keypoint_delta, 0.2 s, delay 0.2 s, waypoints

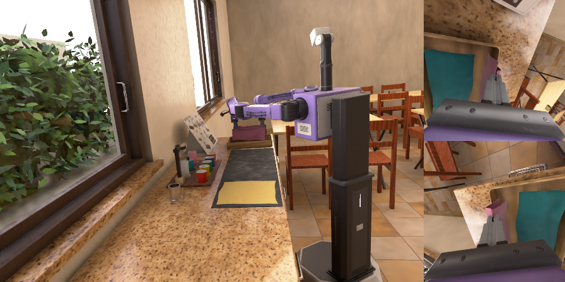R 329 410 2118, 7 91 42, -15 42 -89, 2. L 139 410 2150, 7 91 42, 14 -42 90, 2. Base. Camera 543, -2 23 97, 99 10 0

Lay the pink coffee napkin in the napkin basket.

R499515490501499505500503497 L498515491499502496500498504 B500500500
